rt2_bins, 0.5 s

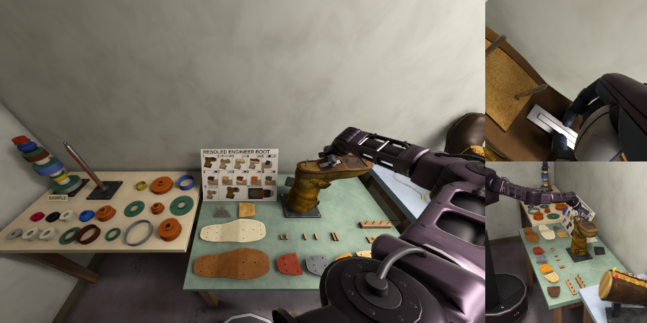R 385 -617 300, -17 -20 -97, 85 -52 -4, 5, tips 15 24 91, 16 46 91, 5 37 53, -9 35 47, -18 36 42. Base. Camera 123 -46 753, 66 -38 -65, -50 -87 0

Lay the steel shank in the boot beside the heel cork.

0 128 128 128 128 128 128 185 127 117 129 126 143 129 128 128 131 128 127 131 128 126 130 128 128 128
